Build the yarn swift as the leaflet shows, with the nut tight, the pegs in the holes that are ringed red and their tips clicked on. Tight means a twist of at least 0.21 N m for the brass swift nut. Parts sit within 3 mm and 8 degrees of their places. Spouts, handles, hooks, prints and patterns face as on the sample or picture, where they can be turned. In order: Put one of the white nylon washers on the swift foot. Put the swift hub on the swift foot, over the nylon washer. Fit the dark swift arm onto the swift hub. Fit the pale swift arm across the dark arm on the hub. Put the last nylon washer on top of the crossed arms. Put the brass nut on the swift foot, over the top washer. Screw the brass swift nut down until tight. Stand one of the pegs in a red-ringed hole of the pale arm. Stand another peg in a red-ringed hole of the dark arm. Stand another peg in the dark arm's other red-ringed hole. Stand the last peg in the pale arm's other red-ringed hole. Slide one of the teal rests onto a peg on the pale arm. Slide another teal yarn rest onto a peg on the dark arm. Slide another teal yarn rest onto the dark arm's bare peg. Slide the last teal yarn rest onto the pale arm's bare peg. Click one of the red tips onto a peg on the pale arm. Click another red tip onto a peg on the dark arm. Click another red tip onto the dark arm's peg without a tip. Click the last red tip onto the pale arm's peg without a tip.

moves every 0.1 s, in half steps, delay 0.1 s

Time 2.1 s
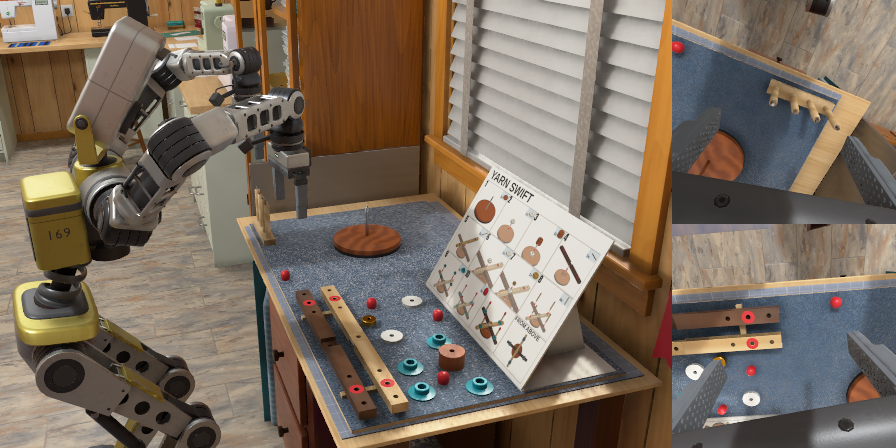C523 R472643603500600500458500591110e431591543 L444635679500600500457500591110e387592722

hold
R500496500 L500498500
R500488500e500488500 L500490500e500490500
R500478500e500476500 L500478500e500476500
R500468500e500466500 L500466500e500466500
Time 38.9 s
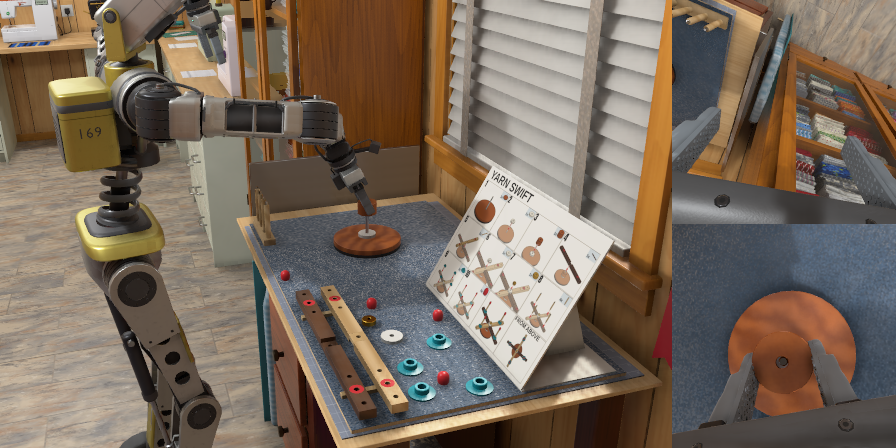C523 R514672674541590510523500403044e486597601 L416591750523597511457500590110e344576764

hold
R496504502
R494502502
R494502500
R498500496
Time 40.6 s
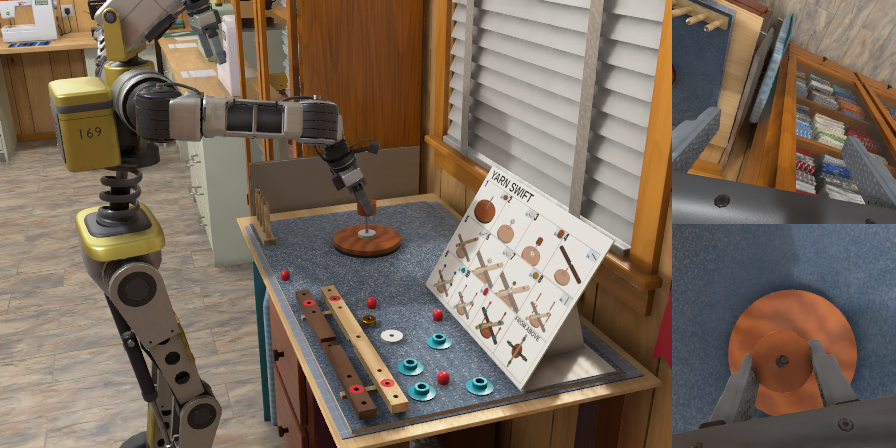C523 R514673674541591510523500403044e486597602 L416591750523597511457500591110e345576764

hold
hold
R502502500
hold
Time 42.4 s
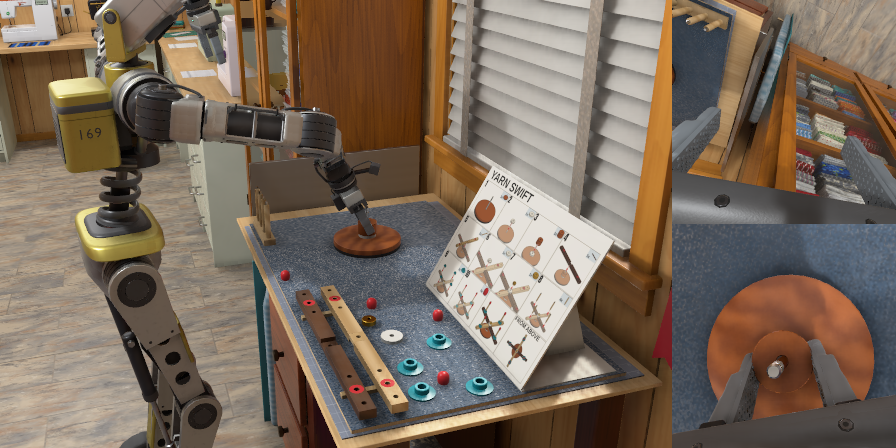C523 R514686674541591510523500403044e485604604 L416591750523597511457500590110e345576764

hold
hold
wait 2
R498478498
R496456492500502500500
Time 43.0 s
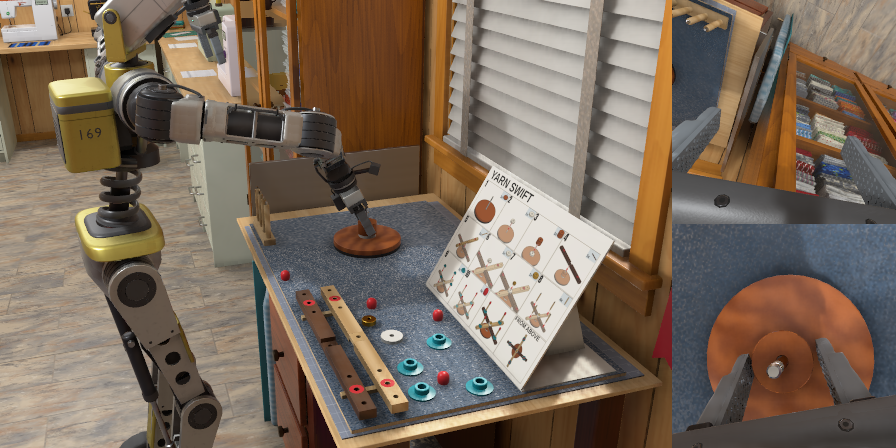C523 R514686674541591510523500403057e485604604 L416591750523597511457500590110e345576764

R485442475502508502500
R472444455502516504500
R457464432502526506500
R446486414502532506500
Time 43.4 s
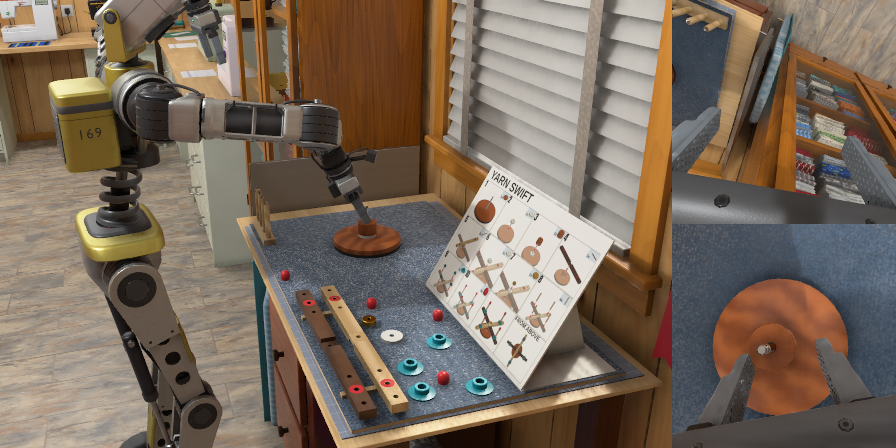C523 R511675669541591508517501402057e487598597 L416591750523597511457500591110e345576764

R440498406502534506500e497494430
R440502406502536508500e493496432
R440502404504536508500e489496426
R442504402504536508500
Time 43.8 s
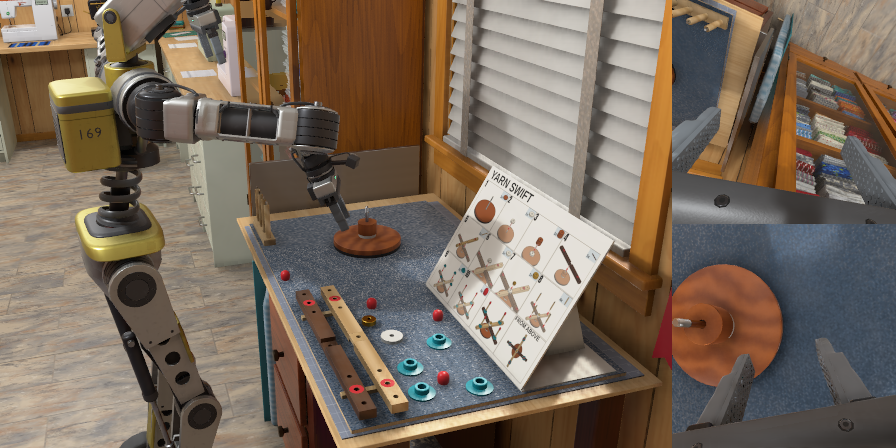C523 R499673650538593501493504400057e486596582 L416591750523597511457500591110e345576764

R448502400502536508500
R452502398502536508497
R460504396502536508497
R468504395502536508500
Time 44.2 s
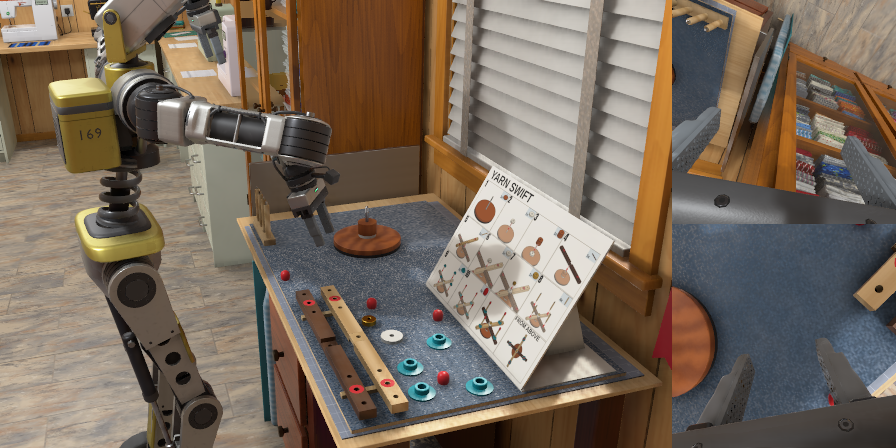C523 R487673628532595495466506406054e481596564 L416591750523597511457500591110e345576764

R478502395502538508500
R485502393502538508500e432484411
R493500392504536508500
R501500392504536506495
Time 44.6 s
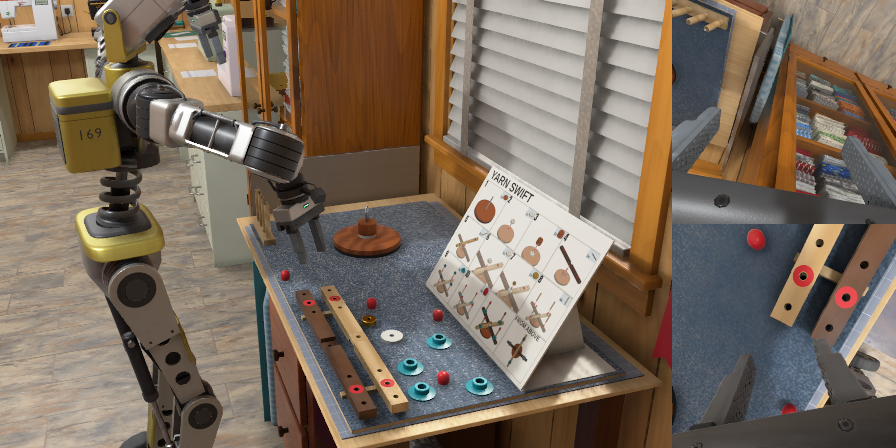C523 R482673605524596489441506419054e468595544 L416591750523597511457500591110e345576764

R511502391502536506500
R517502393502534508500
R522500395502534508500
R524500395502534506495
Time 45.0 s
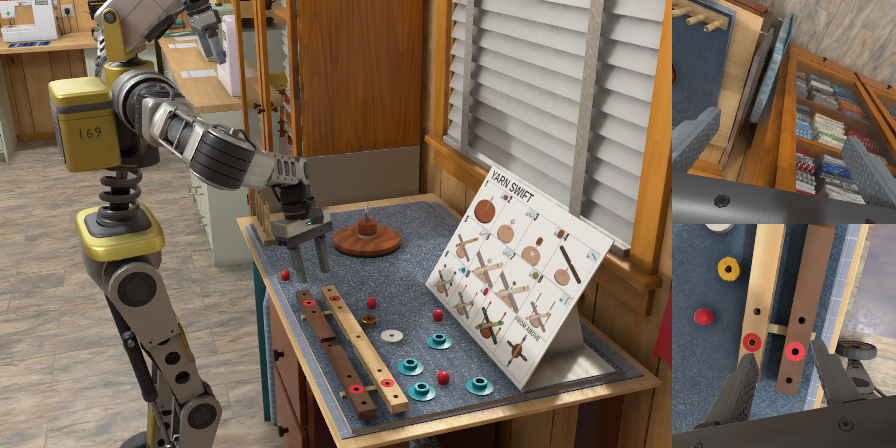C523 R484673582516598487422505438049e449592528 L416592750523597511457500590110e344576764

R524500395504534506500
R524502397504534506500e449498484
R520512411502530506500e470502491
R517526429500524504500e490502498
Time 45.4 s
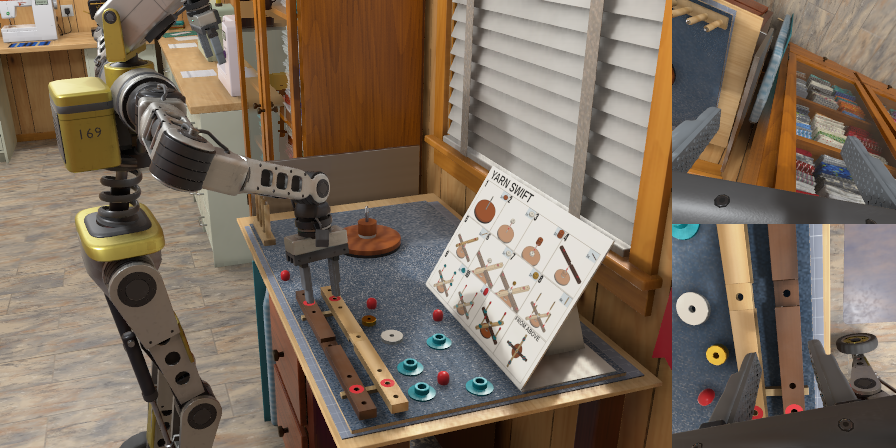C523 R488674559508599487408502460044e435590522 L416592750523597511457500590110e345576764

R512538455500514502500e506502504
R505542480500506500500
R502528494
R500510500
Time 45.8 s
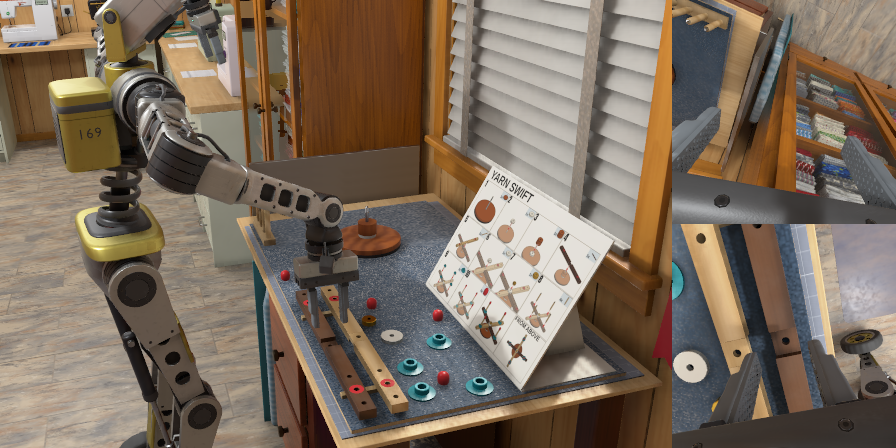C523 R491681549504599487404500472044e436591522 L416591750523597511457500591110e345576764

hold
hold
R500516500
R500532500
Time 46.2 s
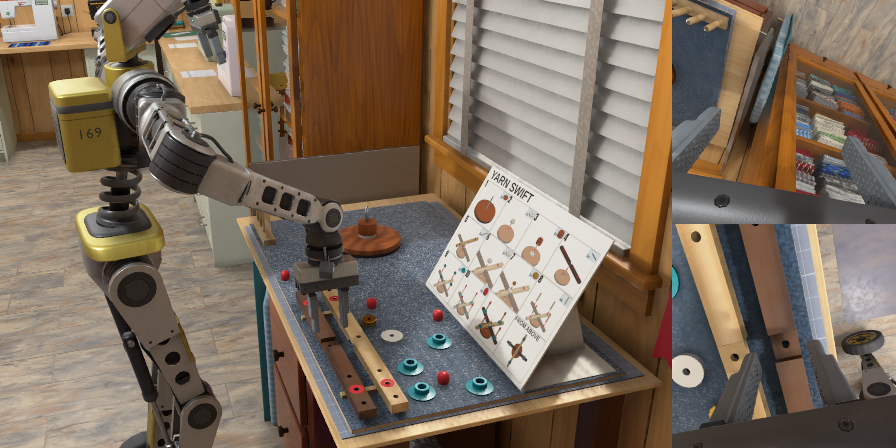C523 R491682549504599487404500472044e436591523 L416591750523597511457500590110e345576764

R500538500
R500536500
R500532500
R500528500
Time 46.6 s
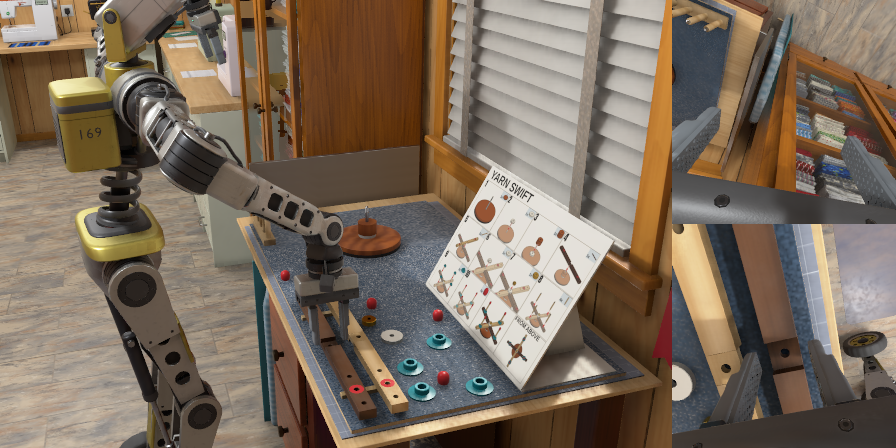C523 R491690548504599487404500472044e441591524 L416591750523597511457500590110e345576764

R500518500
hold
hold
R500498500500500500460
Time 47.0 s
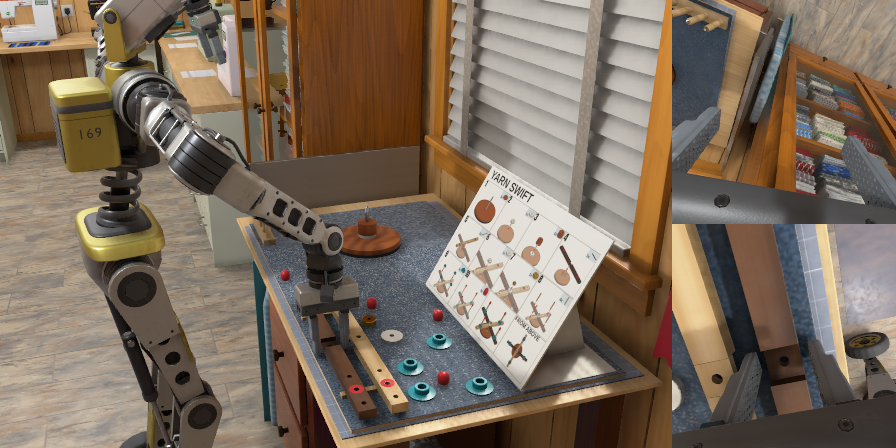C523 R491694548504599487404500472044e444592525 L416591750523597511457500590110e345576764

R500498500500500500460
R500500500500500500460
hold
hold
R500500500500500500471
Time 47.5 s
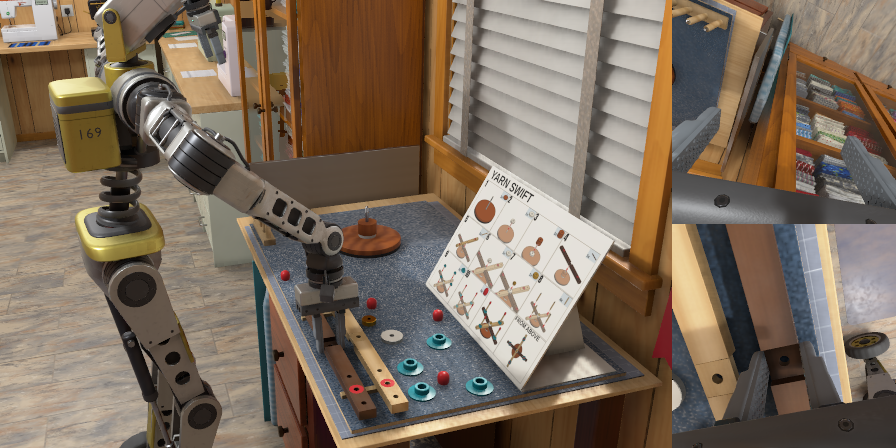C523 R491694548504599487404500472029e443592525 L416591750523597511457500590110e345576764

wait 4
R500476502
R502452506
R507430522500496500500
R514422541500490500500
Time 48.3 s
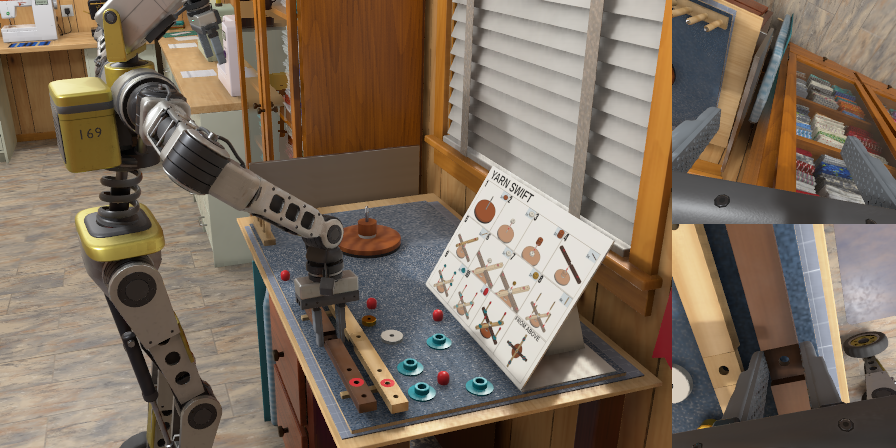C523 R491689549504599487404500472030e441591524 L416591750523597511457500590110e345576764

R523434567500484500500
R530454585500480502500
R532470597500476502500
R532478601500476500500
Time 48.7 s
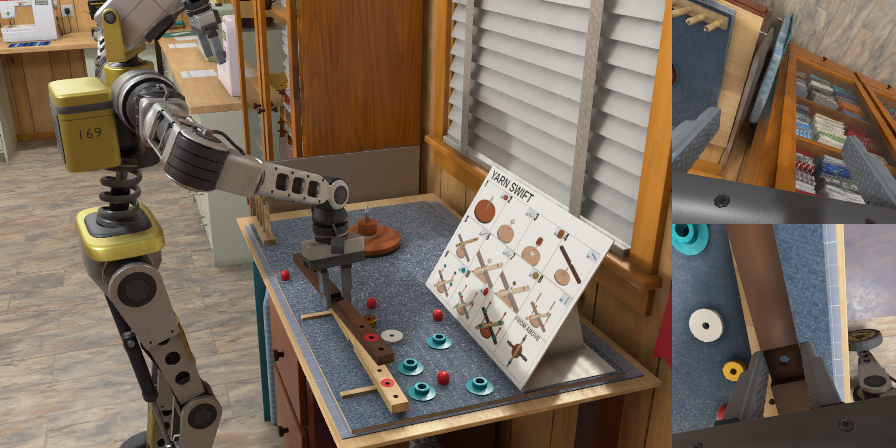C523 R496675562505599487408500461030e444591525 L416591750523597511457500590110e345576764

R532480603500476500500
R530480603502476500500e574498551
R528482603502476500500e573492559
R524484605500476498500
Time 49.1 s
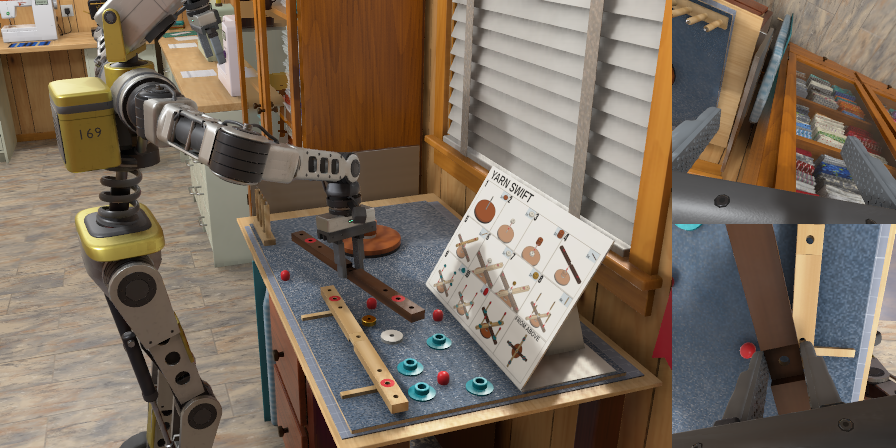C523 R502670584507599488416500445030e459592535 L416591750523597511457500590110e345576764

R518486605500476498500
R514486605500476500500
R510486606502476500500
R509488608502476500500
